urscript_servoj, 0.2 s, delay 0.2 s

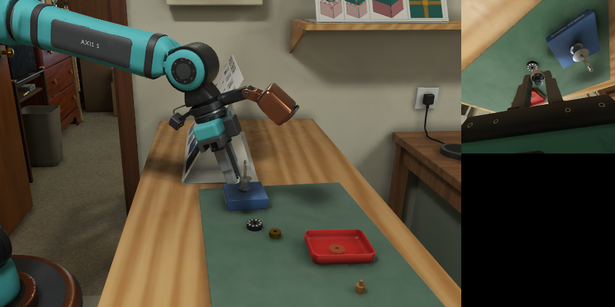R joints 7 4 98 1 58 -2, 772 -81 110, 35 -3 -94, 9 100 0, 24. Base. Camera 901 -863 450, -16 92 -35, 99 17 0
servoj([0.1161, 0.0732, 1.7019, 0.0111, 1.0055, -0.0293])
rq_move(200)
set_base([0.000, 0.000, 0.0000])

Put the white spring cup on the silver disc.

servoj([-0.0033, 0.0786, 1.6596, 0.0015, 1.0385, 0.0018])
rq_move(211)
